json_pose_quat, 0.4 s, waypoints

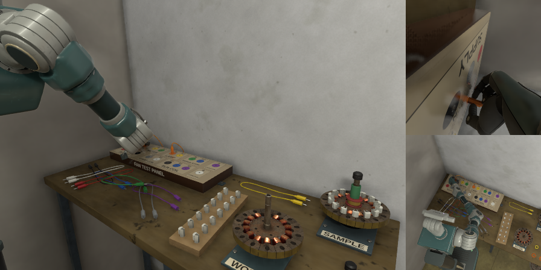R 679 157 49, 85 -15 -50, 16 99 -1, 5, tips 16 33 106, 18 60 110, 6 45 63, -10 43 56, -22 42 51. Base. Camera -244 -690 439, 84 47 -28, 48 -88 -3
{"arm": {"position": [0.679, 0.157, 0.049], "rotation": [0.498, 0.069, 0.863, -0.044], "gripper": 0.005, "thumb": [0.016, 0.033, 0.106], "index": [0.018, 0.060, 0.110], "middle": [0.006, 0.045, 0.063], "ring": [-0.010, 0.043, 0.056], "little": [-0.022, 0.042, 0.051]}, "base": [0.000, 0.000, 0.000]}

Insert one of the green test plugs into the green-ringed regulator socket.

{"arm": {"gripper": 0.013, "thumb": [0.017, 0.027, 0.106], "index": [0.017, 0.066, 0.108], "middle": [0.006, 0.044, 0.072], "ring": [-0.010, 0.041, 0.064], "little": [-0.021, 0.039, 0.056]}}
